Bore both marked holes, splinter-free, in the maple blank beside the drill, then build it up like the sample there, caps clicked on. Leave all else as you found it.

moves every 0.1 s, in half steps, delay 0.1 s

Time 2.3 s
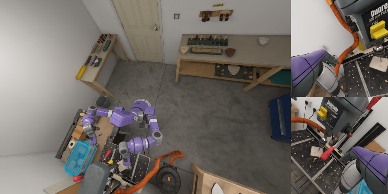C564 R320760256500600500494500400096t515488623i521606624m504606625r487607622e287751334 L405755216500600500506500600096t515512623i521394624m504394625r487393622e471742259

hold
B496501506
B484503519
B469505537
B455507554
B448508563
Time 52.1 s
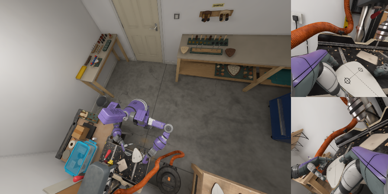C564 R385828230595530488489496401096t515488623i521602625m504606626r488607622e311859313 L412834208432573507518507598065t515508624i515399625m506456574r490460566e498792284

R502502500498500500500
hold
hold
hold
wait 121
R505502513 L497500503
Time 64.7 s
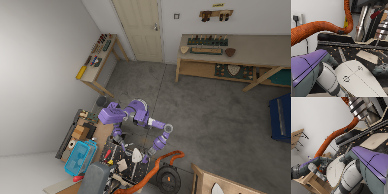C564 R385829230595530488489495401096t515488623i521602625m504606626r488607622e310859313 L412835208431572506517507598065t515508624i515399625m506456574r490460566e498792285

R511504522 L493500504t500497500i500501500
R510504518 Lt500492500i500507500
R508500507 Lt500494501i500506501
Li500502500m500500499r500500499
Lt501493502i501505502m500500497r500500497
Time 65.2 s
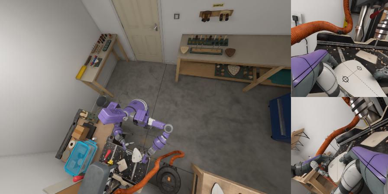C564 R387829233595530488488495401096t515488623i521602625m504606626r487608621e311860316 L411835208431572506517507598059t515504625i515404626m506456574r490460566e498792284

Rr500499500 Lt501490502i501508502
Lt501491502m500500497r500500497
Lt501491501i500509501m500500497r500500497
L498498500m500500497
R502492500503500497500r501498501e496494491 L498492500503500497500t502491501m500500497r500500497
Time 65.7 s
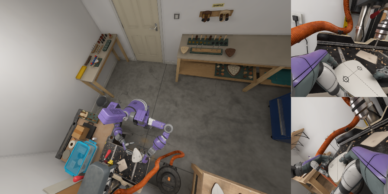C564 R387829233594530487488495401096t515488623i521602625m504606626r487608621e312860316 L411835208431573506517507598055t514501626i515405627m506456570r490460561e498792284

R502482500507500496500e490490482 L498486500507500496500t503497501i500503501m500500497
R502478498509498494500e486486474 L498480498509500496500
R502480498509498494500e487486476 L498482500509500496500t504498500r500499499
R502486498505498497500 L496488501
L496494501r500499500
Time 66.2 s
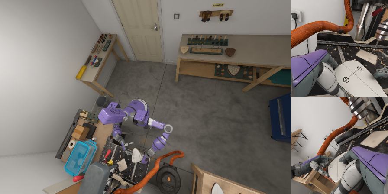C564 R387825233595528489488502401096t515488623i521602625m504606626r487607622e309858312 L411831208434574511517501599054t513500625i514406627m506456566r490459559e498791283

R502498502r502498501 Lm500500501
Rr502497501 Li501502500
Lt504497501
Rr502497500
Lt504495501
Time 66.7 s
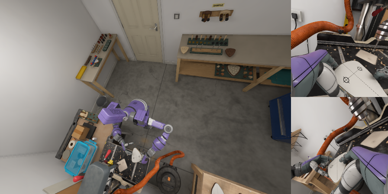C564 R387825233595528489488503401096t515488623i521602625m504606626r487606622e309858311 L411831208434574511517500599055t514502625i514408627m506456567r490458559e497791283

Li501499500r500500501
hold
Rr501499501
Lt504496501
Li501501500
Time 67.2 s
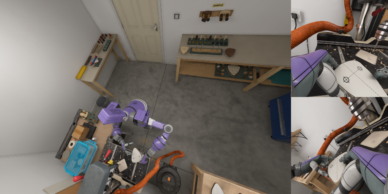C564 R387825233595528489488503401096t515488623i521602625m504606626r488607621e309858311 L411831208434574511517500599055t514501625i514406627m506456567r490458560e497791283

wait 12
Rr501499500
hold
hold
hold
hold
hold
hold
hold
hold
Rr501498501
Lt505495501i500499500
hold
hold
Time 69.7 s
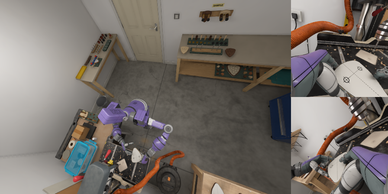C564 R387825233595528489488503401096t515488623i521602625m504606626r487608622e309858311 L411831208434574511517500599055t514501625i514406627m506456567r490458560e497791283

Lt504496501i500502500
Lt504497500
hold
Rr501496500
Lt504496501i501503501
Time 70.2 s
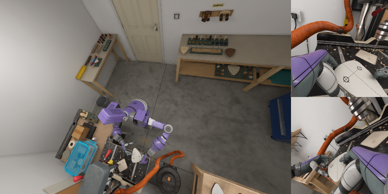C564 R387825233595528489488503401096t515488623i521602625m504606626r487607621e309858311 L411831208434574511517500599055t515501625i514406626m506456567r490458560e497791283

Lt504495501i501503500
hold
Rr501498501
hold
hold
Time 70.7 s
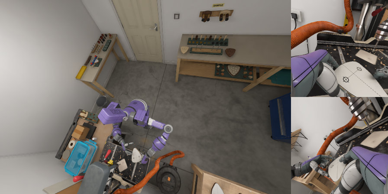C564 R387825233595528489488503401096t515488623i521602625m504606626r487606621e309858311 L411831208434574511517500599054t515500625i514406626m506456567r490458560e497791283

Rr501498501 Li500505501
Li501505501
Rr502498502
Lt503495501
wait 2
Rr501498500
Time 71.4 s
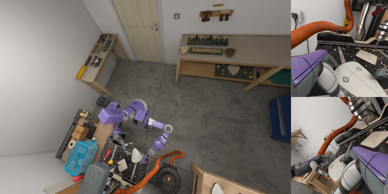C564 R387825233595528489488503401096t515488623i521602625m504606626r488607623e309858311 L411831208434574511517500599054t514500625i514406626m506456567r490458560e497791283

hold
hold
Rr501498500
hold
hold
hold
Rr501499500
hold
hold
hold
Lt502496500
hold
hold
Rr501499501
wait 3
R485500489500502498500 L474500483500508500500
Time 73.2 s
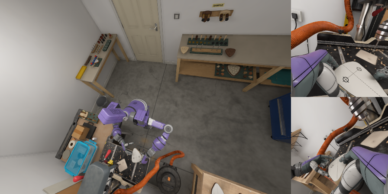C564 R387825233595528489488503401096t515488623i521602625m504606626r488607622e309858311 L411831208434574511517500599054t514500625i514406626m506456567r490458560e497791283

R467500479500506498500 L452502465500516500500
R455502471500510500500 L437504454502518500500
R454502469500510500500 L434502451500520500500
R455502471500510500500 L434500451500520500500e445478416
R455502471500510498500 L432502451500520500500e440480421
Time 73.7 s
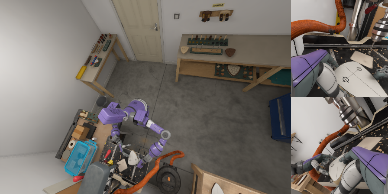C564 R376825226594528481479503402096t515488623i521602625m504606626r487606622e305856312 L397831198437574522532500595054t514500625i514406626m506456567r490458560e487786264

R456502469500512498500 L433502453500520500500
R456502469500512500500 L435502453500520500500
R456500469498510500500 L433502453498520500500
R454500467498510500500r501500500 L430502452498520500500
R454502467500512498500 L430502452500520500500t504495501i501506501
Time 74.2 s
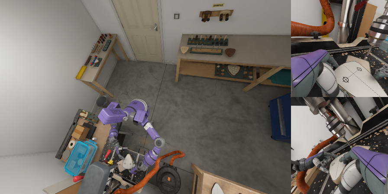C564 R365825218592528472470503405096t515488623i521602625m504606626r488606622e303856312 L382832187441574532547500588054t514500625i514406626m506456567r490458560e474786249

R458502466500512498500 L433502455500518500500
R463504469500510500500 L438506460500516500500
R470506476498508500500 L448508468500514500500
R483506485 L468506482
Rr501500499 L485502495498504502500
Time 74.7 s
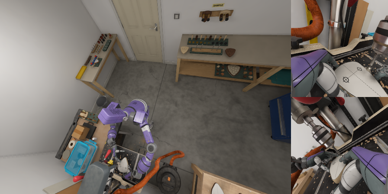C564 R355827211589528463461503408096t515488623i521602625m504606626r488606622e301854311 L368833176447575540560499580054t514501625i514407626m506456567r490458560e453791237

L494498501t504492501i500502500
Rr501502499 L495500503500500500500
hold
hold
Rr500502500
hold
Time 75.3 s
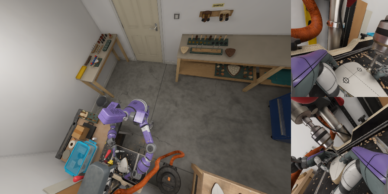C564 R355827211589527463461503408096t515488623i521602625m504606626r488606621e301854311 L368833176447575540560500580055t514502625i514407626m506456567r490458560e451792236

hold
hold
Rr500501500
hold
hold
hold
hold
hold
hold
hold
hold
hold
Lt505493501
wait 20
Rr500501500
Rr500501500
Rr500501500
Rr500500499
hold
hold
Lt504492501
Rr500500501
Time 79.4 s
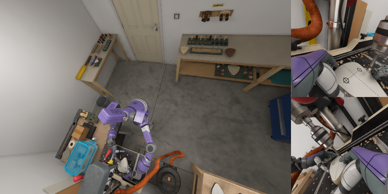C564 R355827211589527463461503408096t515488623i521602625m504606626r487607621e301854311 L368833176447575540561500580055t514502625i514408626m506456567r490458560e451792236

hold
hold
hold
Rr501500500
hold
hold
hold
Rr501501500
hold
hold
hold
hold
hold
hold
Rr500501500
hold
hold
Rr500500499 Lt505493501
hold
hold
hold
hold
hold
hold
Rr500500501
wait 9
Rr501501499
hold
hold
hold
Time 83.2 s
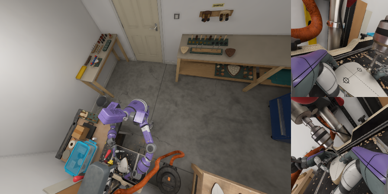C564 R355827211589527463461503408096t515488623i521602625m504606626r488607621e301854311 L368833176447575540561500580055t514502625i514408626m506456567r490458560e451792236

hold
hold
hold
hold
Rr500500501
hold
hold
hold
hold
hold
hold
Rr501500499
hold
hold
hold
hold
hold
hold
hold
Rr500500501
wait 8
Rr500501499
Lt504492501
hold
L494502501
R499506496 L494508499
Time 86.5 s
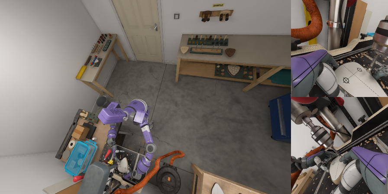C564 R355827211589527463461503408096t515488623i521602625m504606626r487607621e301854311 L368833176447575540561500580055t514502624i514408626m506456567r490458560e451792236

R499512496r501500500 L493512497e494500499
R498512502 L492512502e496498499
R500508510 L492506510
R501504514500500500500 L493504516500502500500
R499500516 L494502518
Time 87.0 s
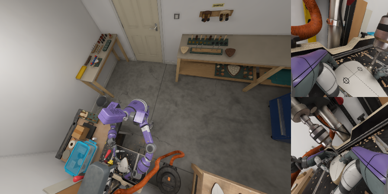C564 R355829211589527463461503408096t515487623i521602625m504606626r488607621e301855313 L368835177447575540561500580056t514503624i514408626m506456567r490458560e451792236

R502500518500502500500r500499501 L494502520
R502500518 L496502519t504493501i501504501
R504500520 L496502521502502500500t503494501i501506501
R504500518r500498501 L496502519
R502500510r500497501 L497500513
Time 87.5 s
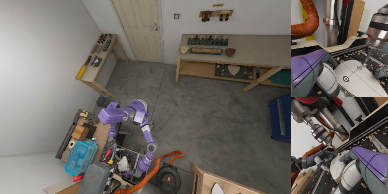C564 R355829216588528461459503409096t515487623i521602625m504606626r488608621e301857317 L367835181447575541562500579054t515500625i514405626m506456567r490458560e454791238

R503500503 L497500507500502500500
R503500497 L498500500
R503500493 L497500497
R503500493r500499500 L497500497
hold
